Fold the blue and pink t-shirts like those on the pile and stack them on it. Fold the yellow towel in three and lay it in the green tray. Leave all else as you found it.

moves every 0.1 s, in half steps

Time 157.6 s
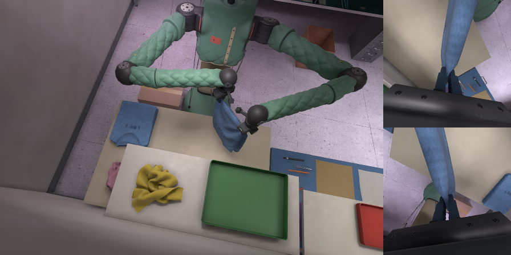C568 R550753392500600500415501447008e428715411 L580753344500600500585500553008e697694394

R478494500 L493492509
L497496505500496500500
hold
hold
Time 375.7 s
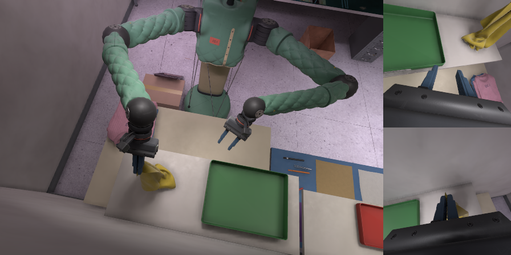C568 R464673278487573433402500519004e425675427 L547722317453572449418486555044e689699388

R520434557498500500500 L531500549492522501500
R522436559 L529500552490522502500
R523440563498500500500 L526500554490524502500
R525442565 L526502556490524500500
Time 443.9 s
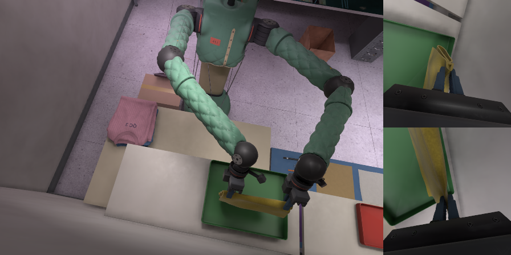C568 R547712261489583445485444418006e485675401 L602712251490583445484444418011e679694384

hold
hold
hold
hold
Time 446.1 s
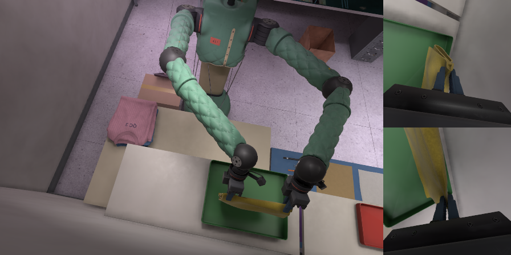C568 R546712258489582444485443419006e488677400 L601712248489582444484443419011e676695382

R487504460492500501500 L488504457492500501500
R487506462 L487506460492500501500
R488510466492500501500 L487510462492498501500
R486514468492500501500 L486510464490500502500e442518472
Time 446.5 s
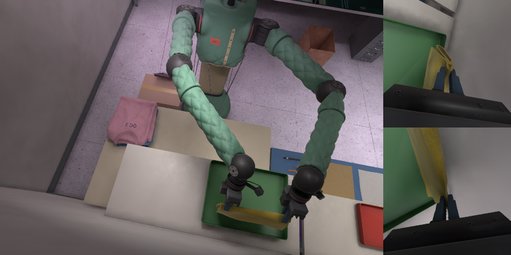C568 R544715248489580441485440421006e495682397 L599714238489580441485440421011e669697379

R487516470490500502500 L486516468490500502500
R487522474490500502500 L491520471490500502500
R491530481 L490530477
R492534489 L493536483
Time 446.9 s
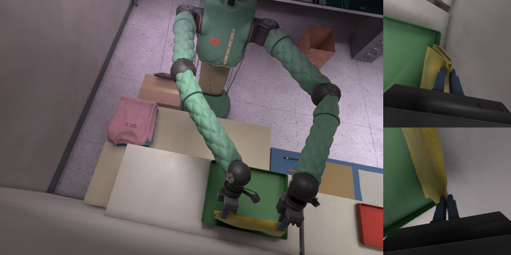C568 R542720242488577437486436424006e499688395 L596720231488577438486436424011e665700376

R494538501 L495536497
R496534513500500500500 L498534511
R501524528502500500500 L501526528500500500500
R505514542 L505514540502500500500e506514499
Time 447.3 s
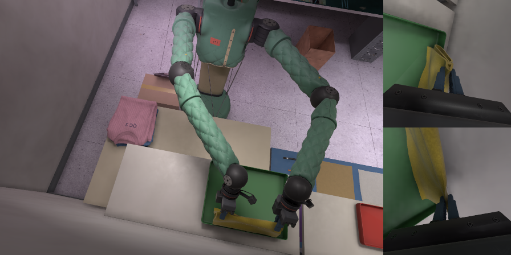C568 R542728242488578438486437424006e496690395 L596728232488577438486436424011e667703377

R506510548502500500500 L506510548
R506512548 L506508546502500500500
R506516546504500497500 L506516544504500499500
R505518542504500497500 L505520542504500499500
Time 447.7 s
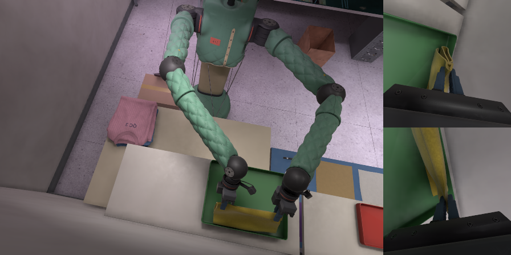C568 R543731251488578439486438423006e486686397 L598731241488578439485438423011e675704380

R505522542506500499500e503514493 L505522542504500499500
R506522544e503510493 L507520541504500499500
R506518544504500499500 L505518542504500499500
R506520544504500499500 L506520544504500499500
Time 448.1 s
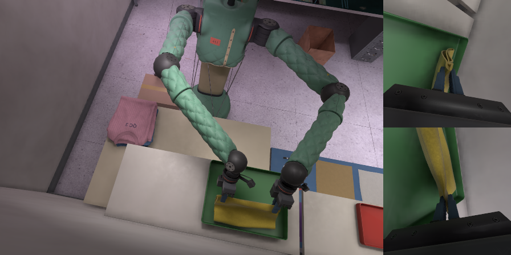C568 R545736259489580441485440421006e480683399 L600736249489580441485440421011e682705383

R503522542506500499500 L503522542504500499500
R503524540 L505524540504500499500e506512501
R505526540504500499500 L505526540504500499500
R505526538504500499500 L505524538504500499500
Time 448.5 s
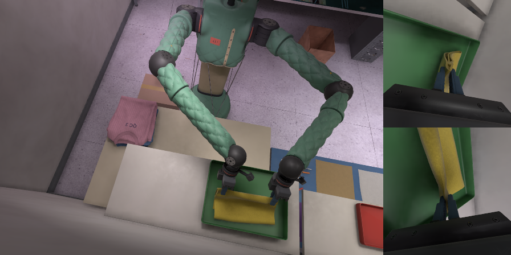C568 R546742267489582443485442420006e475682400 L601742257489582443485442420011e688706386

R505526538504500497500 L507526537
R505528538504500497500 L504528536504500499500
R504530536504500499500 L504530536
R504530532 L504528532
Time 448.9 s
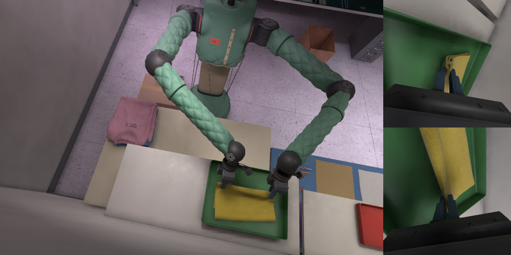C568 R548748274490583445485444418006e471682401 L602748264490583445485444418011e693709389

R503526526502500500500 L503526526502500500500
R499518518 L501518518
R498506511 L498508511
hold
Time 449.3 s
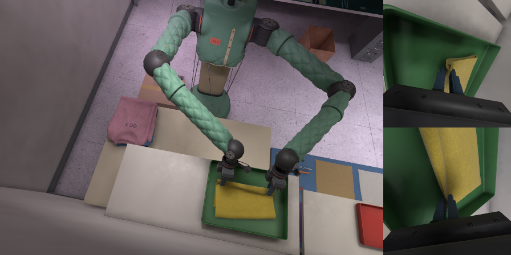C568 R548753277490584446485445418006e469683401 L603753267490583446485445418011e696711390

R499496504502500500500 L499496504502500500500
hold
hold
hold
hold
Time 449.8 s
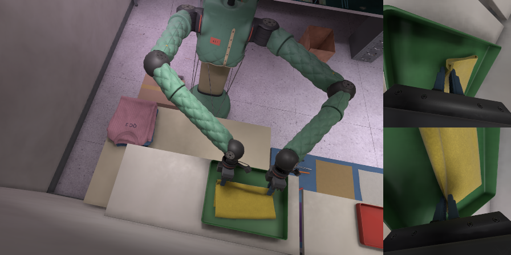C568 R548753277490584447485446417006e470683401 L603753267490584446485445418011e696711390

R499496506
R497494507 L499494504
hold
hold
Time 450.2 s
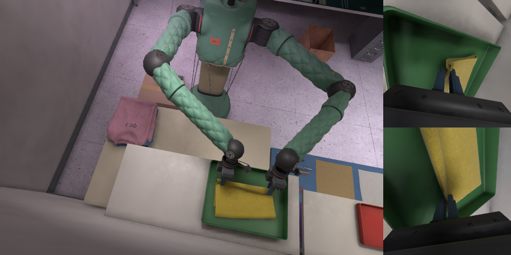C568 R548752278490584447485446417006e469683401 L603752267490584446485445418011e696711390

hold
R499496504500500500524 L499496504502500498521
R499496506 L499496506
R499494508502500500500 L499494508502500500500
R499492508504500499500 L500492510504500499500
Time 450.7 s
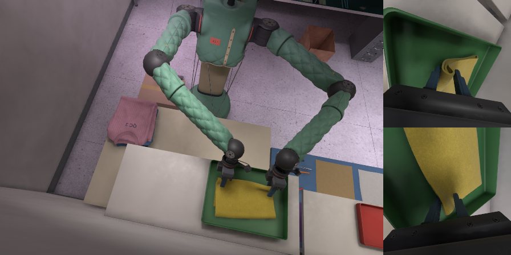C568 R548752278490585448485447417030e469683401 L603752268490584447485446417032e696711390

R499490508 L500490510
R499492508502500500500 L497492509504500499500
R499494508502500500500 L499494506
R499494508504500499500 L497492507502500500500
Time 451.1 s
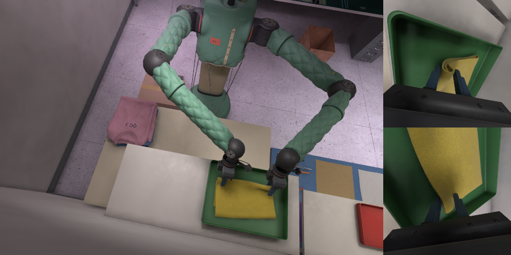C568 R549751279490586449485448416030e469682402 L603751269490586449484448416032e696710390

R500494514508500497500 L500492514506500499500
R502492524511500496500 L502492524514500498500
R502484532520500497500 L504484532522500496500e475488486
R504472534526500496500 L502472534526500496500
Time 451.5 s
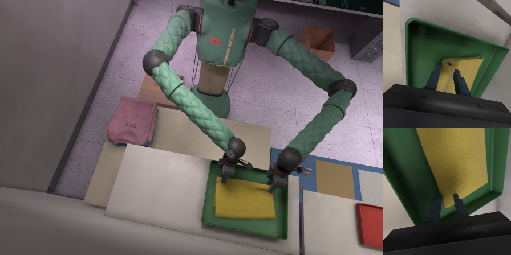C568 R549749284492591459484458411030e468682402 L604750273492591459483458411032e695708390

R503460528522500496500 L503458528521500494500
R502456522514500498500 L502454522515500495500
R500450514508500499500 L500450514508500499500
R500448510506500499500e529498493 L500448510504500499500
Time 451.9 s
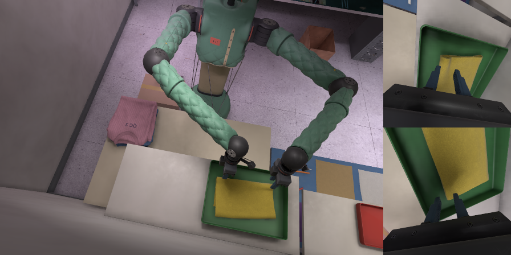C568 R550741287494594468483467407030e470681402 L605741277494594468483467407032e693704389

R499448508504500499500e531496493 L499446508504500499500
R499448508 L497446509
R497448507502500500500 L497448507502500500500
R497446507 L499448506
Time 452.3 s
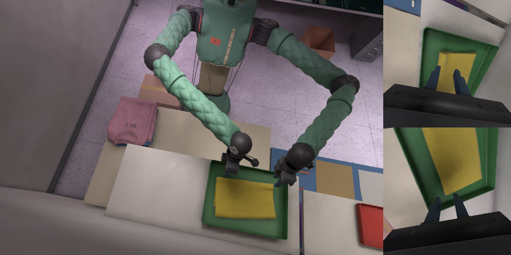C568 R550730288494595470483469406030e471676404 L605731278494595470483469407032e691700389

R497448507 L499448506e476482490
R497450507 L499448506
R497448507 L497446507
R497446509 L497446507
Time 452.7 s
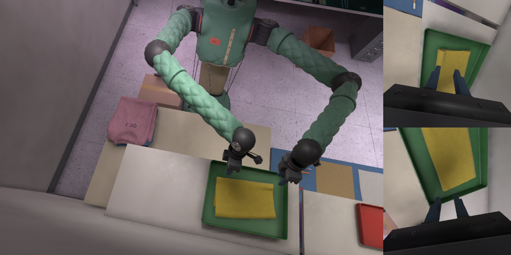C568 R550720289494595470483469406030e472672405 L605721278494595470483469406032e690695390

R497448507 L495448507
R497450505 L495448507
R497458505 L497458505
R497468505 L499468504e476490488
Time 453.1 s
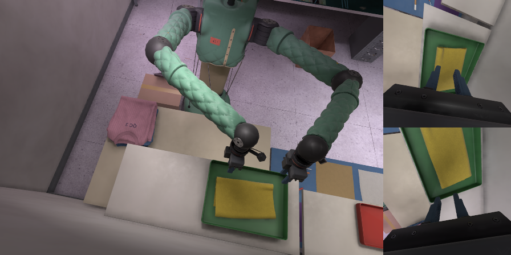C568 R550712289494595470483469406030e474669406 L605712279494595470483469406032e688692390

R499482504 L499482504
R499492504
hold
L496496503
hold
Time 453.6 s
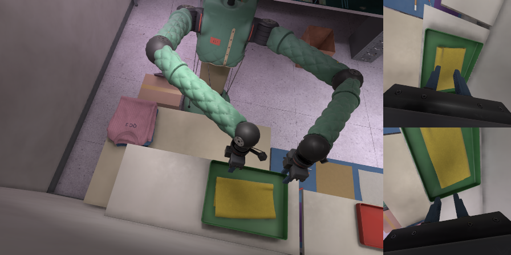C568 R550711289494595470483469406030e474668407 L605711279494595470483469406032e688690390

hold
hold
L497494505
hold
hold
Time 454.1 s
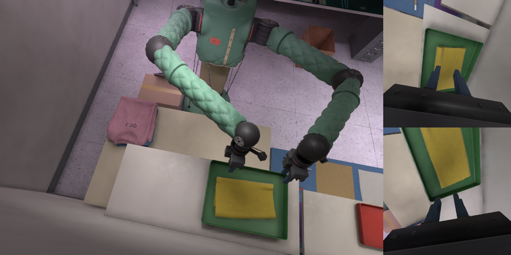C568 R550710289494595470483469406030e474668407 L605710279494595470483469407032e687690390

hold
R492498524500504498530 L503496520500502500528
R484498547502510498500 L511496541502504498500
R473496576501514496500 L522496565502506498500
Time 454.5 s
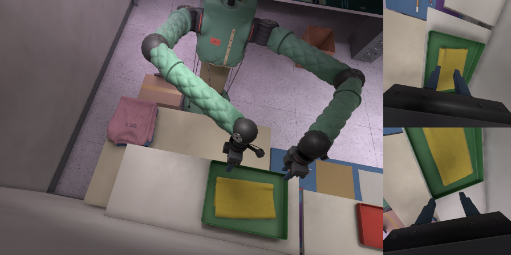C568 R548711294494595470478470407060e470666409 L606710283494595470481470407043e690691391

R470498595503518493500e443486524 L524496579504508497500e538510522
R464502606503520493500 L529500586504508497500e543508527
R466506605505520493500 L527500587506508497500
R465510600505520493500 L527504583506508497500
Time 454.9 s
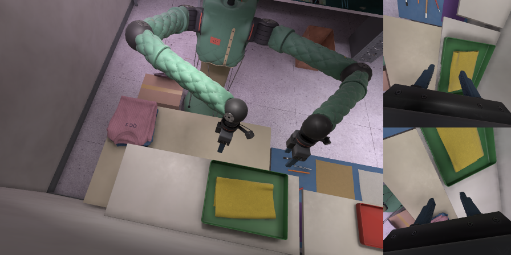C568 R542712315494596472465472411060e454661418 L612711301494596473475472407060e702692399

R460512596505522493500 L528506578506508497500
R456514597505522493500 L528508578505508495500
R456516597505522491500e439498537 L526506581505508495500e538512530
R454518599505524491500 L527506583506510497500e538512532
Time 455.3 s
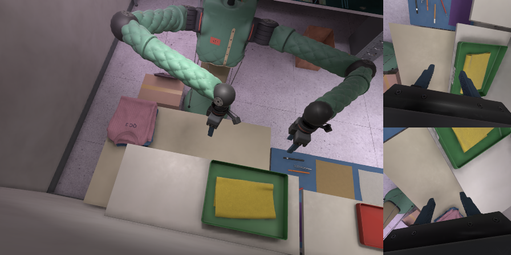C568 R533716334496597475450477417060e438658427 L618713316496597476469476408060e712695407

R452518600505526493500 L525508583506510497500e536516530
R452526596505528495500 L526512579506508497500e533520529
R451532590505528495500 L525518575504508497500e534522531
R452538586505528493500 L522522569504508499500e531524529
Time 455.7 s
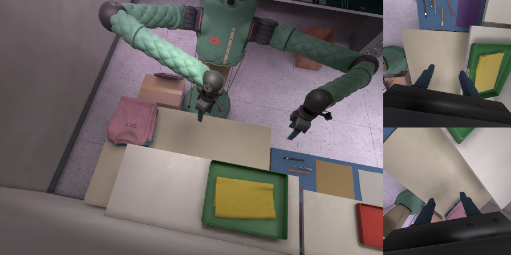C568 R524721354495598479434481428060e425657438 L624716332496597478463478410060e722698416

R450544584505528493500 L522526569506508499500e529526527
R449546582503526493500 L520526568506508497500e527522528
R447552582503526495500 L520530568506508497500e530522531
R449554580505526495500 L520532566504508497500e526520530
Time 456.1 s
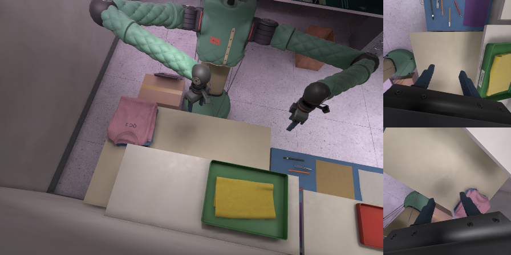C568 R514732370495598481421485441060e413660449 L628723345496598482458482411060e729703424

R448556576505526495500 L519534564504508497500
R450560572503524493500 L519536560504508497500
R449562568503524493500 L518538556506506497500
R449564566503524495500 L516538554506506497500
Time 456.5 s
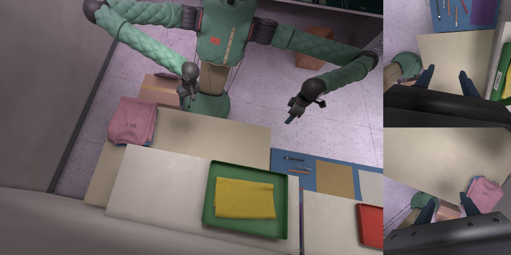C568 R503745384497599484411490456060e401666458 L632731357497599484453485413060e735708432

R450562562503522495500e457536534 L515538552504506499500
R458552552503518495500e466530528 L512532543502506500500
R470536538502514498500 L509522531502504500500
R483518521 L503510518
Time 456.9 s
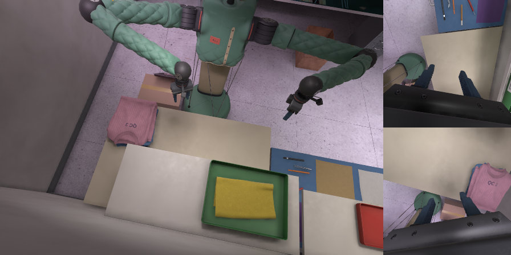C568 R496755393497599486406493467060e393672466 L635737365497599486450486415060e740712439

R493506507502502500500 L501502506502502500500
L498498502
hold
hold
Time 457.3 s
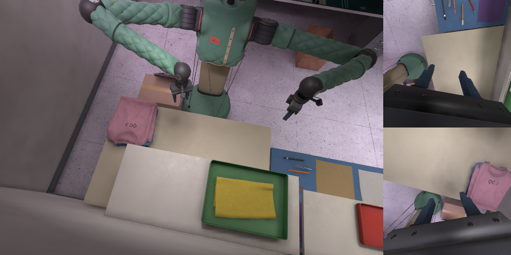C568 R496755393497599487406493467060e392673466 L635738365497599487449487415060e740712439

R497496505
hold
R494498503
R496498503
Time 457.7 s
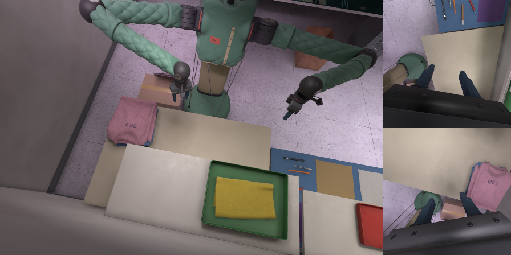C568 R495755394497599487406493467060e392673467 L635738365497599487449487415060e740712439

hold
hold
hold
hold
